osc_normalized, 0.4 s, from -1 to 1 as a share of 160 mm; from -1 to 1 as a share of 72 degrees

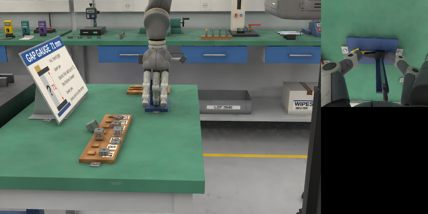R 521 -75 889, 1 -1 -100, 3 100 -1, 59, tips 0 -42 175, 30 123 158, 0 40 178, -30 123 158. Base. Camera 441 1365 1298, 5 -95 -30, -100 -5 -1

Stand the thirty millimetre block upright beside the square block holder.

[-0.001, -0.001, 0.264, 0.000, 0.000, 0.000, 0.22, 0.000, 0.000, 0.000, 0.000, 0.000, 0.000, 0.000, 0.000, 0.000, 0.000, 0.000, 0.000, 0.000, 0.000, 0.000]
